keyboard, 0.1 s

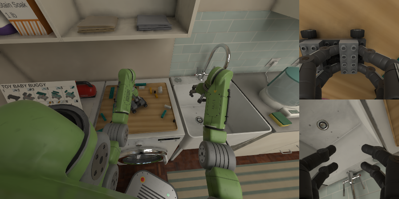R 308 521 466, 7 91 42, -86 -16 49, 44, tips 18 -30 146, 18 30 146, -18 30 146, -18 -30 146. L -121 631 483, 1 100 1, -84 1 -54, 25, tips 19 19 145, 18 -21 145, -18 -20 146, -18 21 145. Base. Camera 687, 0 77 64, 100 0 0

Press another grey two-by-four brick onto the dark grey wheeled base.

L> r3 w1 x14 thumb 0 7 5 index 0 -9 7 middle 0 -9 8 ring 0 9 7
